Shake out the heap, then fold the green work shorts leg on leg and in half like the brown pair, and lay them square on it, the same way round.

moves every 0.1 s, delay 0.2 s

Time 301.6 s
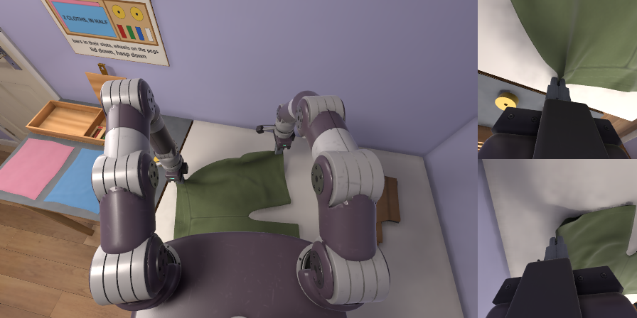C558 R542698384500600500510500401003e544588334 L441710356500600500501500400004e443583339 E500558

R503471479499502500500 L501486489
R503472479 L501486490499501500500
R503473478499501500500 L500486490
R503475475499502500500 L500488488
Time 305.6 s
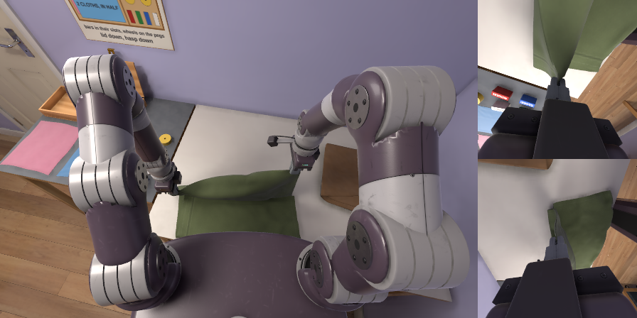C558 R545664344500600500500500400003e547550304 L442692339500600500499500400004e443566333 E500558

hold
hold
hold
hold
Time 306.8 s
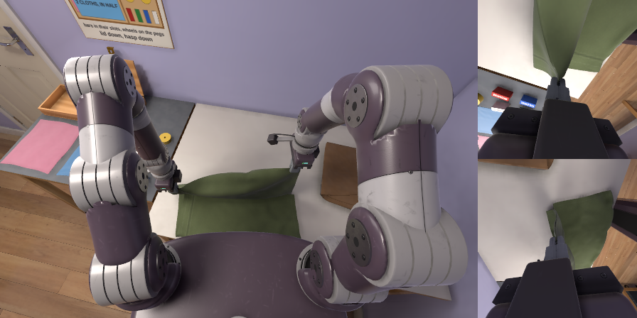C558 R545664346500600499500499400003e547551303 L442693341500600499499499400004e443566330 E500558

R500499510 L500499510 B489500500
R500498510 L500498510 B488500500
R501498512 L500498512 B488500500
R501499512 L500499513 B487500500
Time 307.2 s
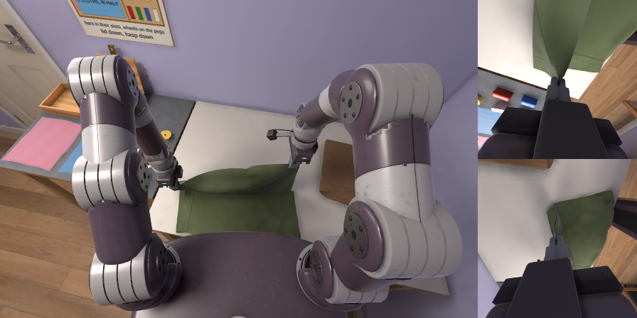C558 R545664350500600499500499400003e547553305 L442693345500600499499499400004e444567330 E500558

R500499513 L500500514 B486500500
R500499515 L500499514 B485500500
R500499515 L500499514 B484500500
R500499514 L500499515 B484500500
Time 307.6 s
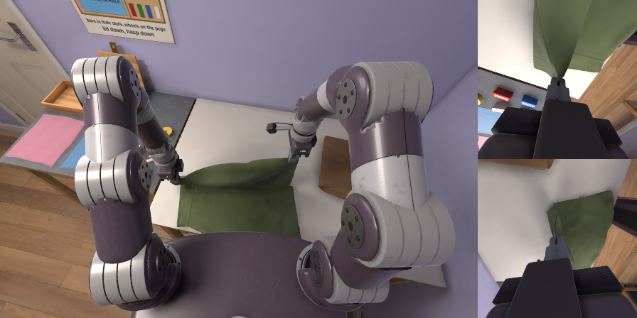C558 R545664356500600499500499400003e547555309 L442693351500600499499499400004e444568331 E500558

R500499515 L500499516 B484500500
R501499516 L501499516 B483500500
R501499517 L501499517 B483500500
R500498516 L500498516 B483500500
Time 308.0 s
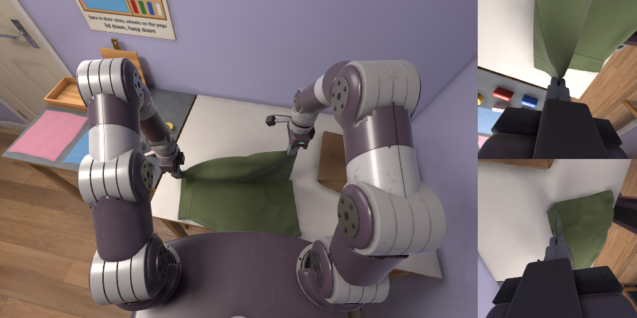C558 R545664363500600499500499400003e547558313 L442693358500600499499499400004e445570333 E500558

R500499516 L500499516 B483500500
R500500516 L500500516 B483500500
R501499516 L500499516 B484500500
R501499516 L500499516 B484500500
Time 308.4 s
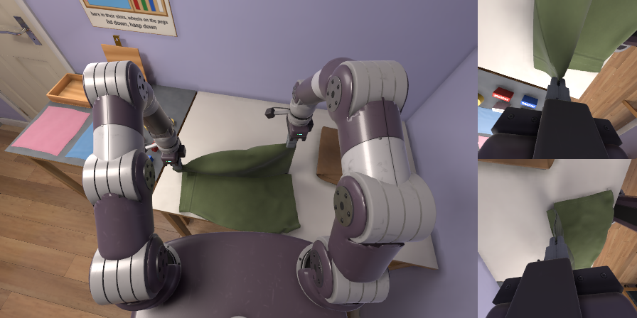C558 R546664370500600499500499400003e547560317 L442693365500600499499499400004e445572335 E500558

R500498515 L500499515 B484500500
R500499514 L500499514 B485500500
R500499513 L500498513 B485500500
R500499513 L501499513 B486500500
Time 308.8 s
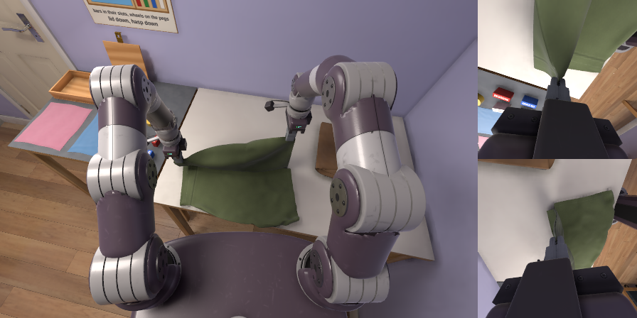C558 R546664378500600499500499400003e547565322 L442693373500600499500499400004e446576336 E500558

R500499513 L501499513 B487500500
R501499512 L500499511 B488500500
R501499510 L500499510 B489500500
R500499509 L500499509 B490500500
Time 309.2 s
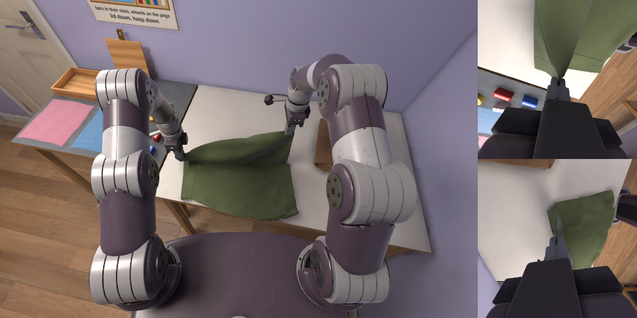C558 R546664384500600499500499400003e547568326 L442693379500600499500499400004e446579338 E500558

R500499508 L500499508 B491500500
R500499506 L500499507 B492500500
R500499506 L500499506 B493500500
R500499504 L500499505 B495500500
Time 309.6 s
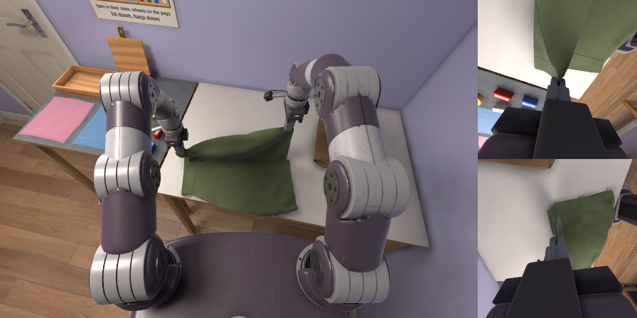C558 R546664388500600499500499400003e547570328 L442693383500600499500499400004e446581339 E500558

R501499503 L500499503 B496500500
R501499502 L500499502
B498500500
hold
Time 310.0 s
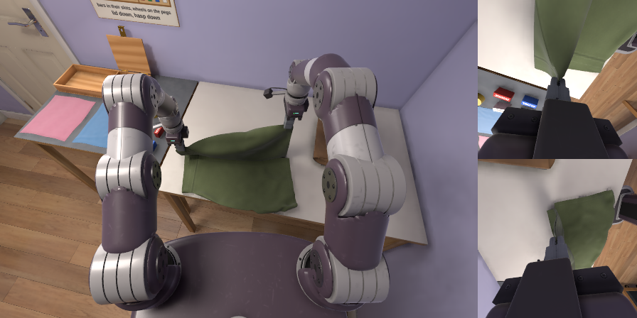C558 R546664390500600499500499400003e547572330 L442693385500600499500499400004e446582340 E500558

R500499499
hold
hold
hold
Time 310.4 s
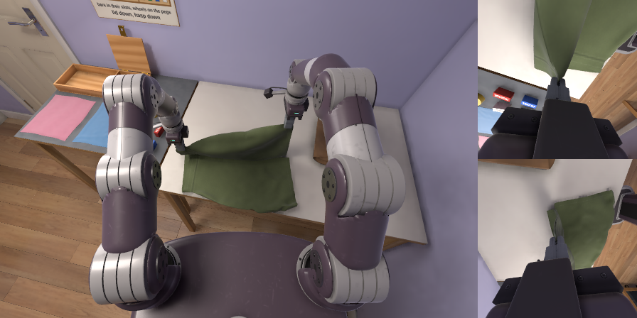C558 R546664390500600499500499400003e547572330 L442693385500600499500499400004e446582340 E500558

hold
hold
hold
R501503493502500500500 L501500497502500500500
R502507486505500500500 L501502494505500501500
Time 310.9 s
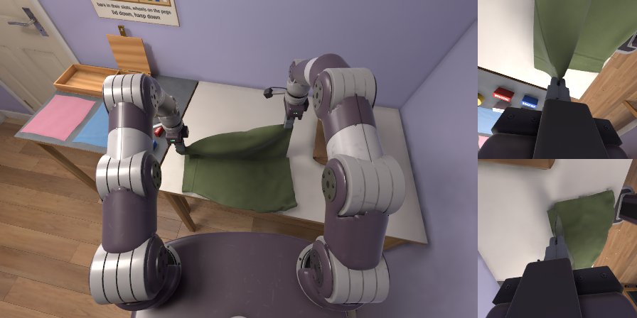C558 R546664390500600499500499400003e547572330 L442693385500600499500499400004e446582340 E500558

R503511479508501500500 L502504490509500501500
R503513474511501500500 L502505488511500501500
R503514471511500500500 L502505487511500501500
R503515471511500500500 L502505487511500501500
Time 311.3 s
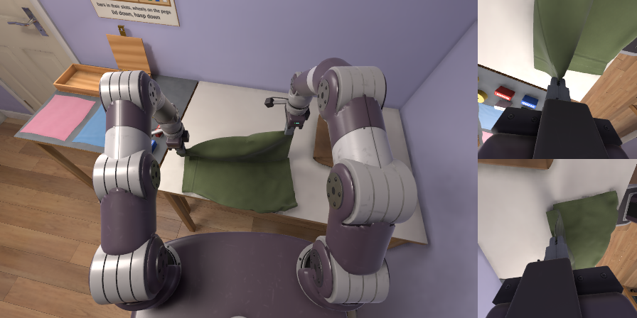C558 R547669383500599511499511401003e547566323 L443695382499599511500511401004e447579338 E500558

R504516473511501500500 L502506488511500501500
R504516473511501500500 L503507488511500501500
R503517474511501500500 L502507488511500501500
R503519475511501500500 L501507488511500501500
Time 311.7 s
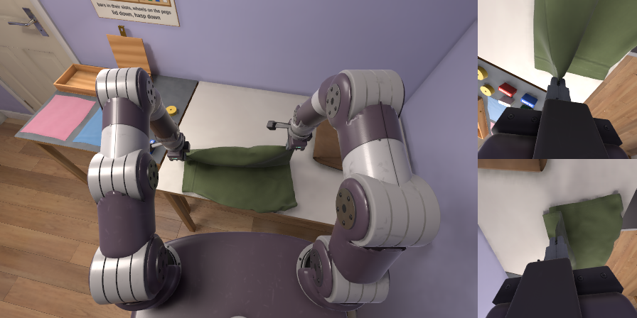C558 R548676371500596527498527404003e548563315 L444698377498596527499527404004e447577337 E500558

R503520476510501500500e501513489 L501507488511500501500e500504502
R502521477510501500500 L502508488510500501500
R502521477510501500500 L502509488510500501500
R503521477510501500500 L502510488510500501500
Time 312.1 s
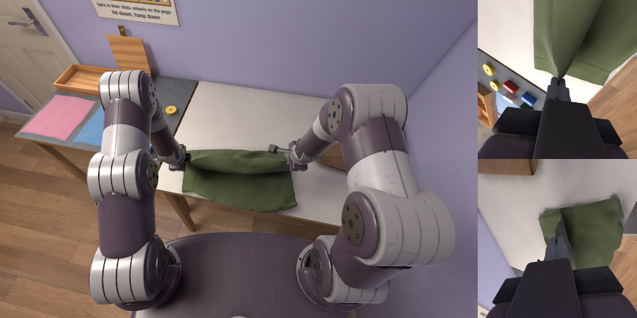C558 R549685361501591542497542409003e548567311 L445701373497591542499542409004e447580338 E500558

R503521477511501500500 L502509488510500501500
R502522477511501500500 L502509489511500501500
R502523478511501500500 L501510489511500501500
R502523480511502500500 L501510490511500501500
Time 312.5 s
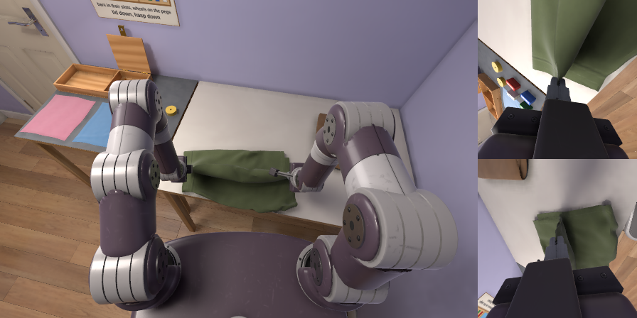C558 R550695351501583555496555417003e549577312 L446706368496584555498555416004e448588340 E500558

R502523480510502500500 L502510491511500500500
R502524481510501500500 L502511491511500500500
R502525481511501500500 L502511491511500501500
R501524481511501500500 L502510492510500501500
